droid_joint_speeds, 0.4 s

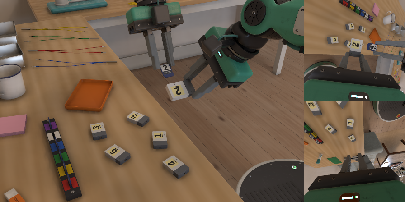R joints 98 25 -92 86 -65 67 -39, 631 17 223, -5 51 -86, -99 -11 -1, 23. L joints 105 44 -104 118 -101 50 91, 583 80 194, 40 -43 -81, 9 -86 50, 34. Torso joints 581. Camera 839 613 545, -24 -80 -56, -96 30 0

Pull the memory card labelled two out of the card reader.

[0.01, 0.03, 0.01, 0.00, 0.01, 0.02, -0.02, 0.86, 0.00, 0.00, 0.00, 0.00, 0.00, 0.00, 0.00, 0.77, 0.000]
